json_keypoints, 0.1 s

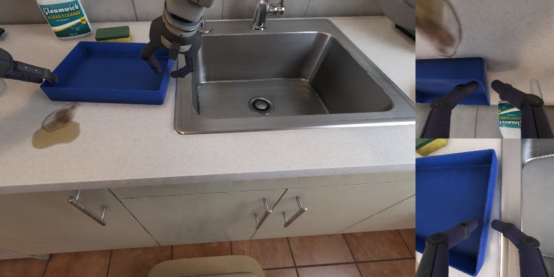R 530 66 947, 39 31 -87, 0 -94 -34, 20, tips 0 -19 145, 0 18 146. L 507 330 953, 60 -17 -78, 19 98 -7, 19, tips 0 19 145, 0 -17 145. Camera 114 -2 1221, 62 -4 -79, -6 -100 0
{"right": {"points": [483.0, 29.2, 1051.3, 530.2, 85.0, 954.1, 530.1, 47.5, 940.7], "thumb": [0.0, -18.8, 145.4], "index": [0.0, 17.6, 145.5]}, "left": {"points": [435.0, 350.8, 1046.4, 511.1, 349.0, 951.6, 503.7, 310.9, 954.4], "thumb": [0.0, 18.5, 145.3], "index": [0.0, -17.0, 145.4]}}

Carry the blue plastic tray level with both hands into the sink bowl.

{"right": {"points": [483.4, 28.2, 1037.8, 530.7, 82.4, 940.1, 530.7, 48.6, 927.9], "thumb": [0.0, -19.8, 146.4], "index": [0.0, 18.6, 146.5]}, "left": {"points": [435.2, 350.0, 1035.6, 511.0, 346.5, 940.9, 504.2, 311.4, 943.6], "thumb": [0.0, 19.5, 146.3], "index": [0.0, -19.0, 146.4]}}
